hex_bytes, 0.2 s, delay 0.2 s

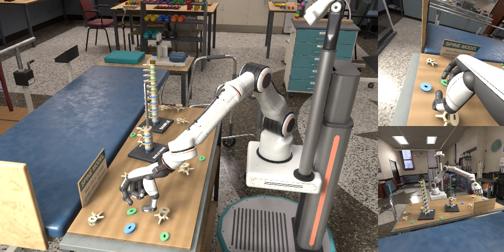R -183 832 921, -16 95 -28, -84 2 54, 26, tips 24 34 154, 24 99 157, 9 62 106, -14 57 94, -31 55 85. Base. Camera 903, 0 48 88, 100 0 0

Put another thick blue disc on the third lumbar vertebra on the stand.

8077F38518008087F8D07800800800800800800800800800800800800800800800800800800
